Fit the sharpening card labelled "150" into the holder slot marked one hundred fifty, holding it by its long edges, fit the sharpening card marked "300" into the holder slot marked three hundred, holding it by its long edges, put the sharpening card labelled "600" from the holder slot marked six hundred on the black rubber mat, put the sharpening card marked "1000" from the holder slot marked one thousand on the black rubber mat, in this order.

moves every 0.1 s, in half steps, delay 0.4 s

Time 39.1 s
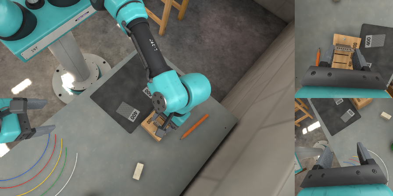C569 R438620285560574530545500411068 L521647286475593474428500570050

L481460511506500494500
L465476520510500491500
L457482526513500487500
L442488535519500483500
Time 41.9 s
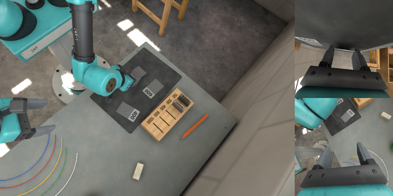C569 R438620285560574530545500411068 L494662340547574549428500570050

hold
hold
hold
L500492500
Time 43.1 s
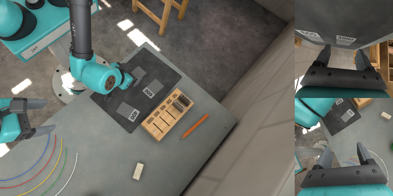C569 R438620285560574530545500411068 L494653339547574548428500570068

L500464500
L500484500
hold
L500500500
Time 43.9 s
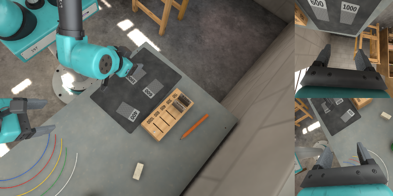C569 R438620285560574530545500411068 L494633339547574548428500570068

hold
hold
hold
hold
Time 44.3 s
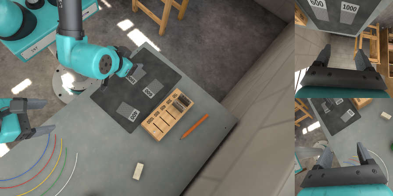C569 R438620285560574530545500411068 L494633340547574548428500570068

hold
hold
hold
hold
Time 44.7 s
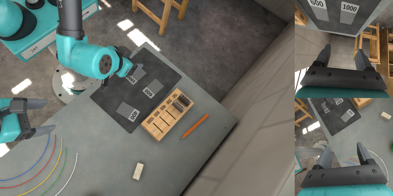C569 R438620285560574530545500411068 L494633340547574548428500570068

done
